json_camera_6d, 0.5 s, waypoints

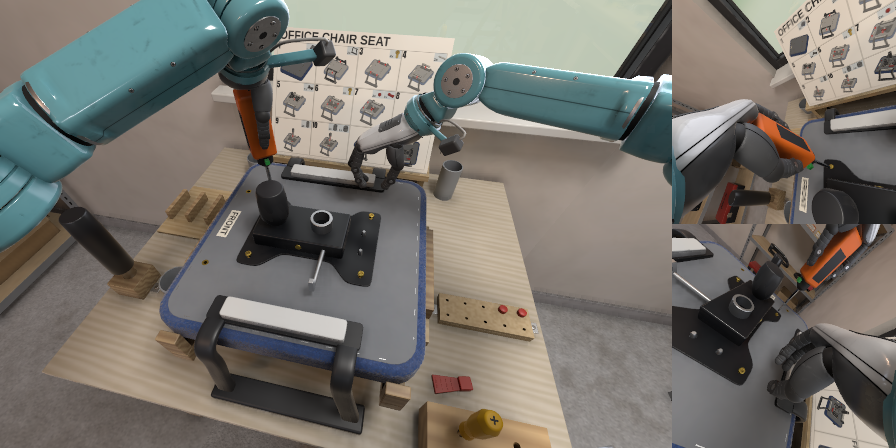R 74 -82 563, -1 66 75, -95 -23 20, 26, tips 15 26 124, 23 67 125, 6 67 125. L -127 -152 482, -4 66 75, 43 69 -58, 35, tips 16 -20 124, 25 -70 125, 7 -71 125. Base. Camera 644, 0 -67 -75
{"right": {"position": [0.074, -0.082, 0.563], "rotation": [-0.300, 0.713, -0.634, -0.954, -0.228, 0.195], "gripper": 0.026, "thumb": [0.015, 0.026, 0.124], "index": [0.023, 0.067, 0.125], "middle": [0.006, 0.067, 0.125]}, "left": {"position": [-0.127, -0.152, 0.482], "rotation": [0.901, -0.298, 0.315, 0.432, 0.687, -0.585], "gripper": 0.035, "thumb": [0.016, -0.020, 0.124], "index": [0.025, -0.070, 0.125], "middle": [0.007, -0.071, 0.125]}, "base": [0.000, 0.000, 0.000]}

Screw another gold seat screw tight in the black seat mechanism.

{"right": {"position": [0.074, -0.082, 0.562], "rotation": [-0.294, 0.710, -0.639, -0.956, -0.220, 0.195], "gripper": 0.026, "thumb": [0.015, 0.026, 0.124], "index": [0.023, 0.067, 0.125], "middle": [0.006, 0.066, 0.125]}, "left": {"position": [-0.157, -0.163, 0.425], "rotation": [0.988, -0.097, 0.121, 0.153, 0.756, -0.637], "gripper": 0.019, "thumb": [0.023, -0.063, 0.107], "index": [0.021, -0.047, 0.118], "middle": [0.006, -0.048, 0.115]}, "base": [0.000, 0.000, 0.000]}
